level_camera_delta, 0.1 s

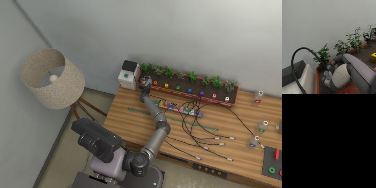R -204 1512 900, -52 33 79, 84 1 55, 0, tips 15 28 91, 16 43 92, 5 37 62, -8 34 55. Base. Camera 2460, -13 89 45, 99 15 0

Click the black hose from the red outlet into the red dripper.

R500501500t501511495i502491494m500500497r500500497
